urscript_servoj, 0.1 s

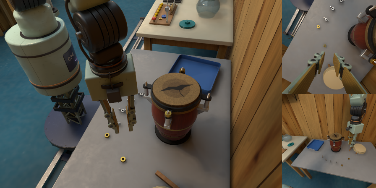R joints 44 38 113 0 28 30, 535 -494 929, 1 -1 -100, 96 27 1, 33. Torso joints 143. Base. Camera 678 -871 1470, -13 68 -72, 99 13 -7
servoj([0.7750, 0.6611, 1.9752, 0.0020, 0.4917, 0.5212])
rq_move(207)
set_torso([0.143])
set_base([0.000, 0.000, 0.0000])

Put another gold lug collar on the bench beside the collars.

servoj([0.7316, 0.6170, 1.9021, 0.0028, 0.6191, 0.5937])
set_base([0.000, 0.000, -0.0001])
